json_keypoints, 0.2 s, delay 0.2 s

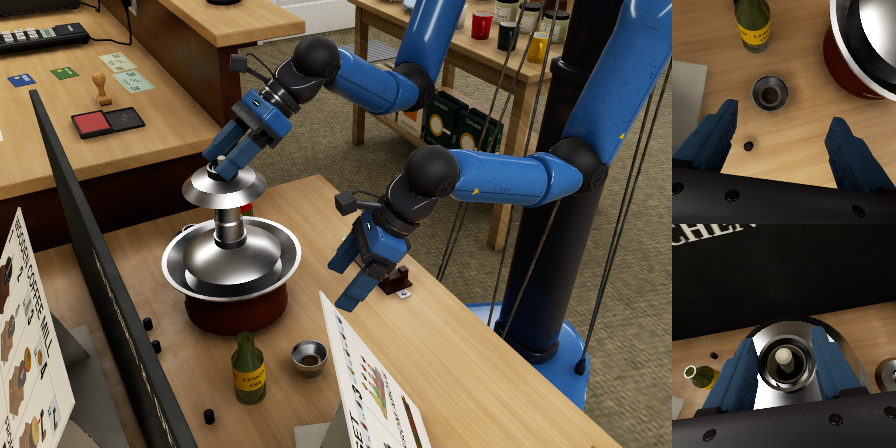R 705 -103 301, 78 -8 -61, -10 -99 0, 48. L 621 117 164, 48 -26 -84, -47 -88 0, 80. Base. Camera 1050 693 769, -48 -67 -57, -81 58 1
{"right": {"points": [610.9, -92.8, 374.9, 708.6, -68.7, 301.1, 701.5, -136.8, 301.2]}, "left": {"points": [564.0, 148.2, 265.2, 597.9, 73.2, 164.6, 644.8, 161.5, 164.3]}, "base": [0.0, 0.0, 0.000]}

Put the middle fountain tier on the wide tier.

{"right": {"points": [609.4, -92.6, 326.7, 706.7, -73.3, 253.1, 700.7, -131.5, 253.2]}, "left": {"points": [563.4, 148.3, 265.8, 597.4, 73.3, 165.2, 644.3, 161.6, 164.9]}, "base": [0.2, 0.1, 0.000]}
